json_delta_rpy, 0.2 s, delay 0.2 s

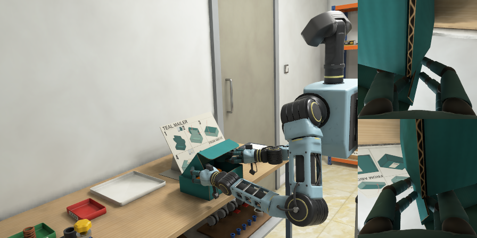R 530 -25 111, 95 29 -9, -29 95 9, 0, tips 19 -6 130, 19 7 131, -19 7 132, -19 -6 130. L 526 218 113, 96 -26 -9, 25 96 -9, 10, tips 18 12 131, 19 -14 131, -19 -14 131, -19 11 130. Base. Camera -299 1152 607, 68 -70 -20, -73 -68 -7

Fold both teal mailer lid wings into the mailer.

{"left": {"grip": 0.12, "thumb": {"thumb_x": 0.0, "thumb_y": -1.0, "thumb_z": 0.0}}}
